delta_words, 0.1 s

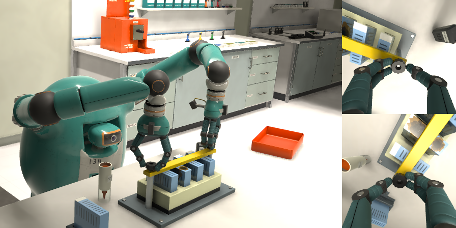R -19 521 1198, 0 100 1, 99 0 -13, 28, tips 0 -23 145, 12 21 147, -12 22 147. L 169 520 1398, 0 100 -1, 41 1 91, 29, tips 0 24 144, 12 -22 147, -12 -22 147. Base. Camera 676, 2 30 95, 100 -7 0

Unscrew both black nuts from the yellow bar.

R up 1 cw 23 open 10t500493500i500508499m500506499 L right 0 cw 23 open 9t500506500i500494499m500494499 B500500500
